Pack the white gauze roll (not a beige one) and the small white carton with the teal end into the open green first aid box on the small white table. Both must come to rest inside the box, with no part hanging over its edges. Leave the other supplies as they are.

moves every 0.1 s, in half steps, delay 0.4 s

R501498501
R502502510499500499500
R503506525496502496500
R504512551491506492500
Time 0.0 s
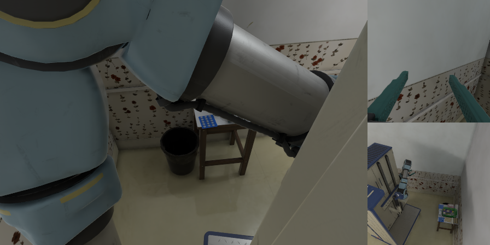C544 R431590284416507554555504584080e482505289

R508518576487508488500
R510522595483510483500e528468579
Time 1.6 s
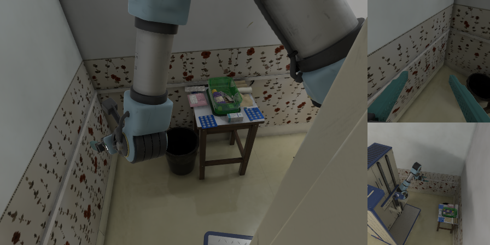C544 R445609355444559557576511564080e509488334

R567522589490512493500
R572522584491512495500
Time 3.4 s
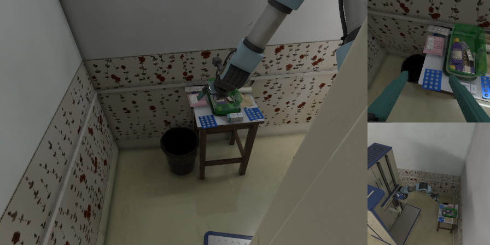C544 R524631427479576561596505526080e573501375

R570566517501512496500
R550560509501508496500
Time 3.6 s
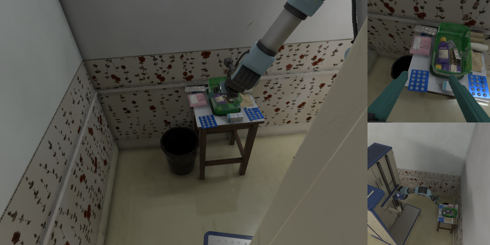C544 R535634432483575564598504521080e584506377

R530546503501506499500
R516526501
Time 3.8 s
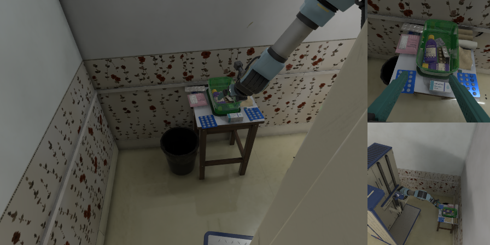C544 R546639435487574566599502517080e595512378

hold
R501500499
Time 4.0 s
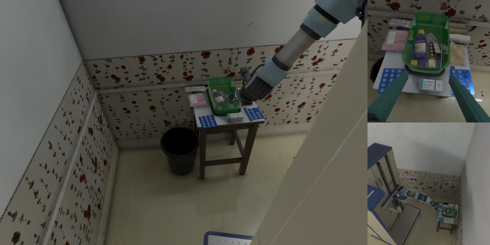C544 R554648437491574566599500512080e600522381

hold
hold
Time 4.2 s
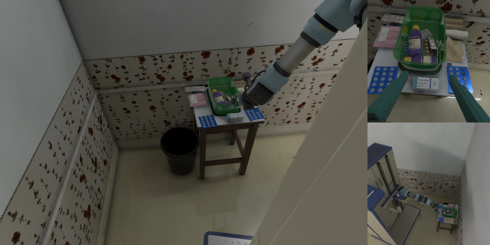C544 R555652437492574567599501511080e602526382

R500498500
hold
